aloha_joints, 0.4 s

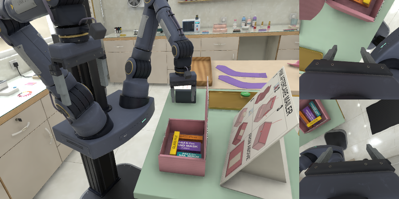R joints 7 -10 8 91 -19 99 -2, 310 -320 347, 0 0 -100, 0 -100 0, 110. L joints -17 13 2 123 -24 53 -21, 342 149 116, 1 -1 -100, -83 -56 0, 76. Torso joints 478. Base. Camera 715 -615 545, -53 72 -45, 83 56 -7
[-0.292, 0.231, 0.029, 2.141, -0.424, 0.921, -0.374, 0.69, 0.116, -0.176, 0.133, 1.592, -0.328, 1.723, -0.036, 1.00, 0.478, 0.000, 0.000, 0.000]

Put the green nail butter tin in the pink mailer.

[-0.062, 0.126, -0.130, 2.122, -0.423, 0.920, -0.614, 0.69, 0.116, -0.176, 0.134, 1.593, -0.330, 1.722, -0.035, 1.00, 0.478, 0.000, 0.000, 0.000]
